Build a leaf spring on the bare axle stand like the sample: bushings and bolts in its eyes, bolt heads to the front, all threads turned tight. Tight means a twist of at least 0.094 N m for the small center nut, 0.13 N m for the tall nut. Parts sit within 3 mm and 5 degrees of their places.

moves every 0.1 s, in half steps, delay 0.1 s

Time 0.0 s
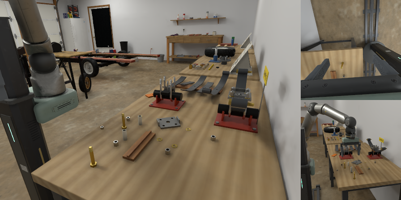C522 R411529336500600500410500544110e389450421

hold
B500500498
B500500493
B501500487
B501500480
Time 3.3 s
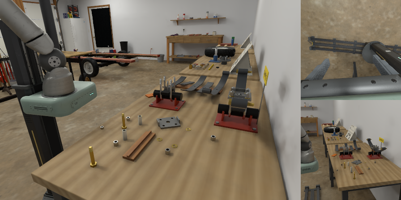C522 R258529409500600500531500595110e340450443

B500502459
B500502466
B500501472
B500501479
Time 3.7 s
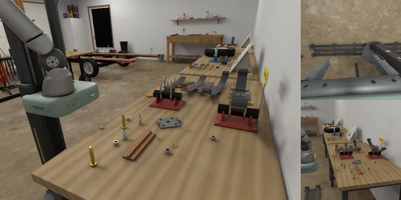C522 R253529423500600500541500591110e337450447

B500501485
B500501492
hold
hold
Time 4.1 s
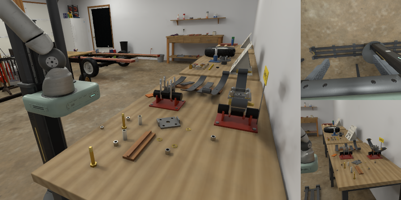C522 R251529427500600500544500590110e337450449

hold
hold
R500486500
R500474500
R500480500
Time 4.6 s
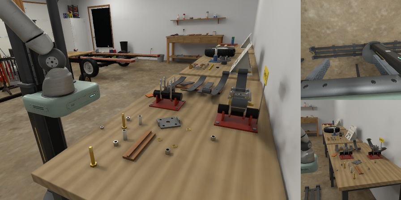C522 R251527427500600500544500590110e337449449

R500494500
hold
hold
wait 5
R513500478
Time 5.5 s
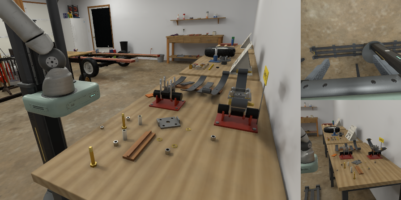C522 R251525427500600500544500590110e337449449

R527500454
R546500422
R559502402
R571502389
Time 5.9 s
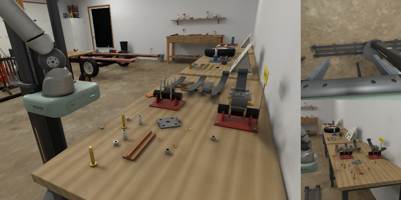C522 R259526414500600500544500590110e342448445

R577502390
R583500395
R590500400
R595502405
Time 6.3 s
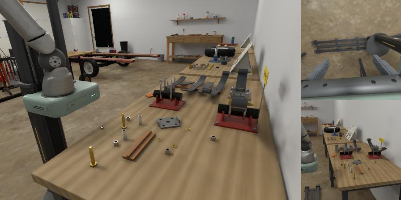C522 R274526393500600500544500590110e348446440

R601502410
R606502417
R611502424
R614502430
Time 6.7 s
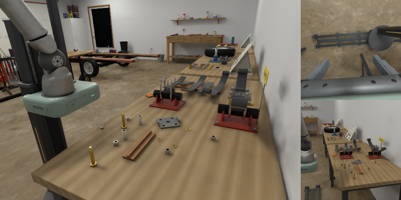C522 R299526371500600500544500590110e358444436

R619502437
R622500444e531494499
R625502450
R627502461
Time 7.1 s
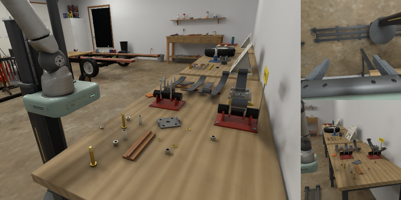C522 R322527359500600500544500590110e364443435

R630502467
R631500475
R632502483
R635502492
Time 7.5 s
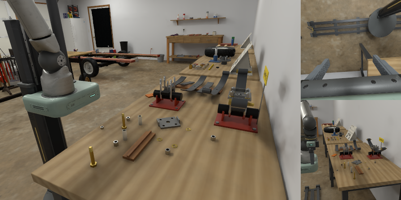C522 R354527351500600500544500590110e374442436

R635502500
R634502510
R633502518
R632500526
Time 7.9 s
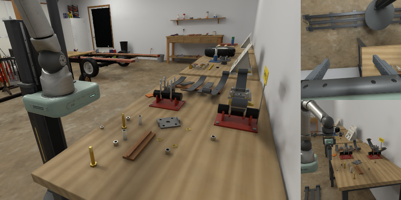C522 R384528352500600500544500590110e381440438

R630502534
R625502543
R624502551
R620502561
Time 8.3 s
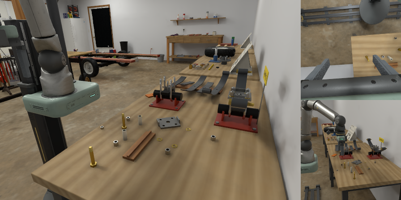C522 R409528359499600500544500590110e386440441

R615502568
R610502577
R605502585
R597502592
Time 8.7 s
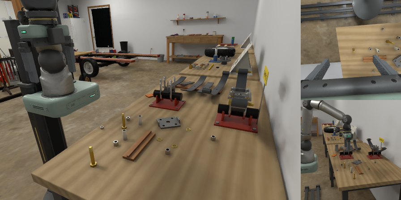C522 R435528374500600500544500590110e390439446

R593500597
R585502604
R576502611
R568502615
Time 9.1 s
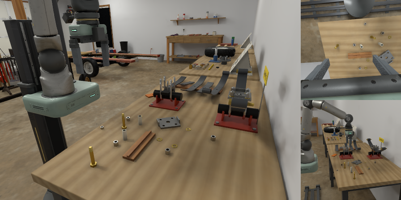C522 R455529395500600500544500590110e393438452

R559502620
R549502619
R538502611
R527502587
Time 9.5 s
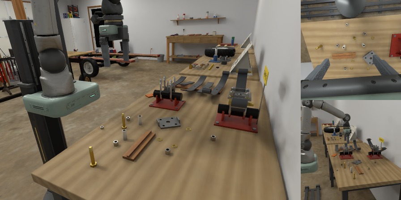C522 R469529424500600499544501590110e393437460

R518502557
R508500527
hold
hold
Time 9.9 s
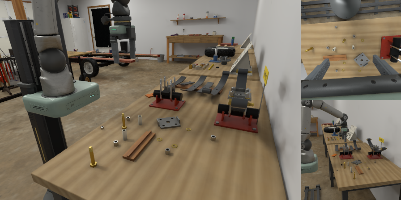C522 R473529435500600500544500590110e393437462

hold
hold
R503492509500496500500
R509488524500492500500
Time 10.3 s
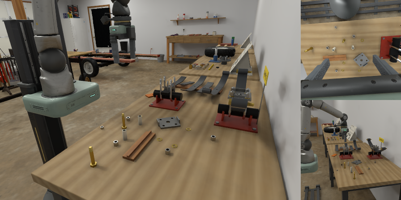C522 R473529435500600500543500590110e393437462

R515512551500486500500
R521542574500478500494
R528560593500472500500e532506473
R531566604500468500493
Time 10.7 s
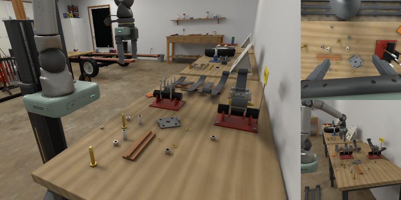C522 R476532445500600500533500594104e395437461

R533568606502468500500
R534570610502468500494
R534570610500468500500
R532570608500466498493
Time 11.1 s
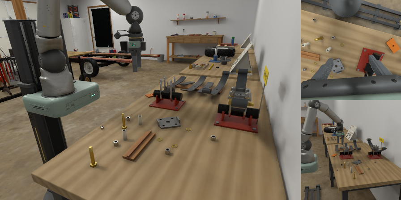C522 R484549471499600500507500600091e414442452

R532570608500466498500
R532568608502468500494
R534568608502468500500
R532568608500466498494
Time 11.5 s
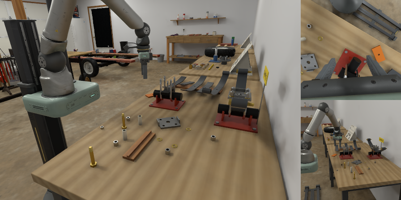C522 R491565495499600500481500598078e436453455

R532570608500466498500e590566544
R531570606500468498493e584572549
R527576589500474498500
R522580568500480498496
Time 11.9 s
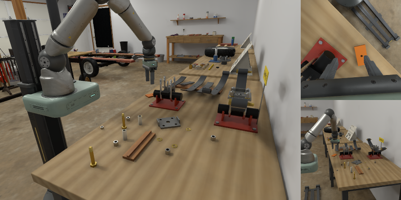C522 R497579516499600500460500592065e450464463

R515570537502488500500
R506552513
R502526502
R500508500500500498500
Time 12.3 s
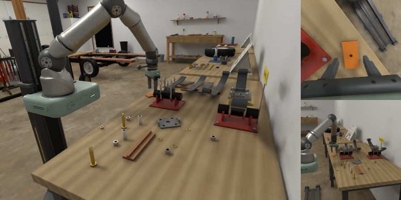C522 R500594526499600500451499587061e460477471

R500498498
hold
hold
hold
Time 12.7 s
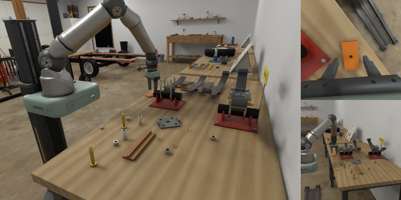C522 R500595526500600500451500587061e460476471

R500516500
R502532500
R502536500
R500530500
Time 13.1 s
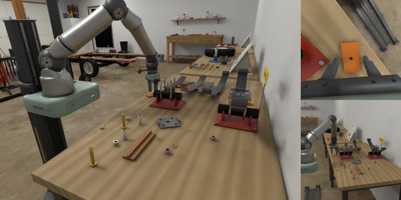C522 R500599526500600500451500587061e461478472

R500516500
hold
hold
R500500500500500500460
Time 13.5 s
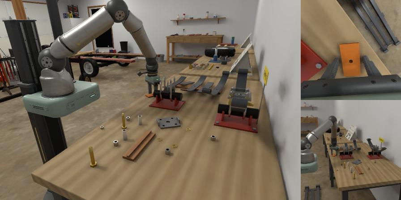C522 R500602526500600500451500587061e463480473

R500500500500500500460
R500500500500500500460
R500500500500500500490
R500500500500500500490
R500500500500500500490
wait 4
R500478500
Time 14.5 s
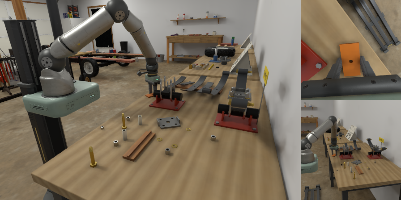C522 R500602526500600500451500587044e463480473

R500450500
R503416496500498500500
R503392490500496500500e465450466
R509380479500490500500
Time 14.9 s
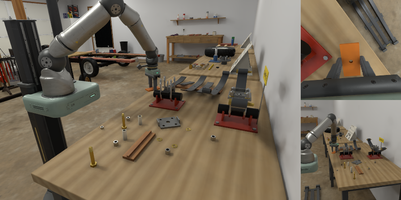C522 R501588526500600500450500587044e459474470

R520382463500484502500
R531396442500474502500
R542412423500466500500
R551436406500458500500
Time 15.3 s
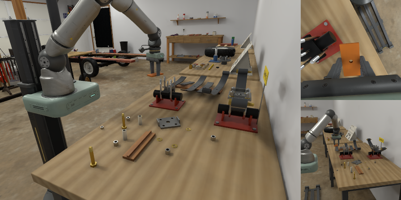C522 R506564516500600500437500578044e450464460

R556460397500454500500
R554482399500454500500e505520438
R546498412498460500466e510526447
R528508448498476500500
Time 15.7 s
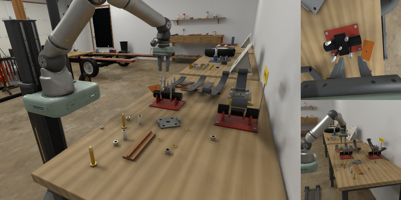C522 R517556494500600500415500553033e448465446

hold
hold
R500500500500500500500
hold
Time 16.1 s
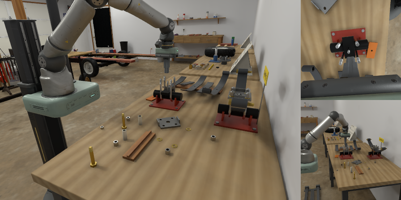C522 R519557490500600500411500546000e449468442

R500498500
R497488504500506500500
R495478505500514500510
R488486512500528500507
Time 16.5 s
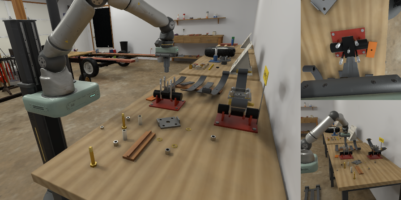C522 R519555490500600500413500549000e449467443

R483500520500544500506
R478510527500558500500
R475512531500566500517
R475512531500570500500
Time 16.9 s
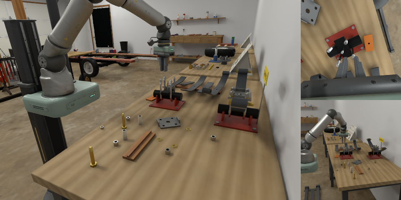C522 R514556496500600500442500581032e445462449

R473512530500570500516e489484531
R473514530500570500500e490486529
R475514531500570500516e489486533
R473516532500570500500e491486535
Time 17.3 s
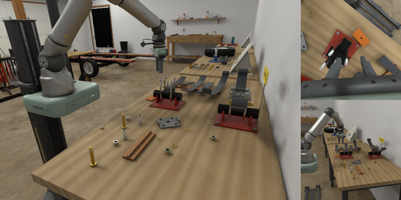C522 R509558502500600500485500599062e444459454

R473518532500570500516
R473536530500568500500
R475556529500566500515
R480576523500556500500
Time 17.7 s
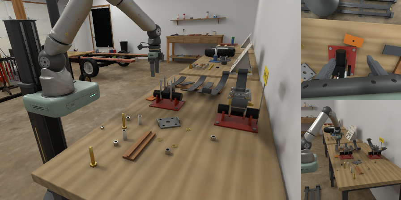C522 R503567509500600500542500591095e443457465

R485592518500542500508
R490598513500526500500
R495592507500514500503
R498572502500508498500
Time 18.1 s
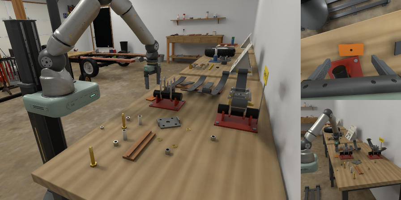C522 R501587512500600500561500579106e451465472

R500552500e525528506
R500528502e514518498
R500510500e504506499
hold
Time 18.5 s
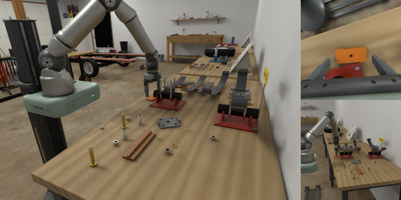C522 R501595512500600500563500578106e454469473

hold
hold
R500516500502500502500
R500532502
R502536502
